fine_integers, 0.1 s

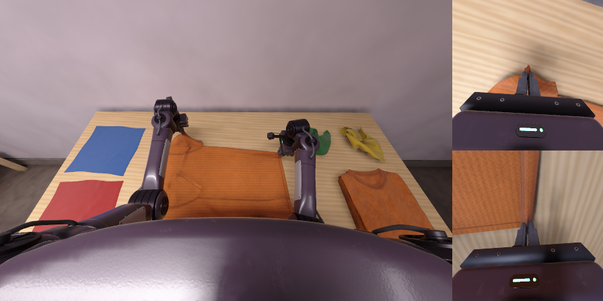R 516 -274 842, 8 0 -100, 100 0 8, 4. L 631 235 881, 27 0 -96, 13 -99 3, 3. Base. Head 0 58. Camera 124 0 1497, 53 0 -85, 0 -100 0
51587,-27386,84229,21837,21811,879,385,63106,23491,88121,30910,2038,4195,301,0,0,0,-4,10138

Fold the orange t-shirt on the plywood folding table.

50690,-27421,85031,21634,21606,1285,0,60525,23510,90266,30686,1755,5254,101,4,0,0,0,10136
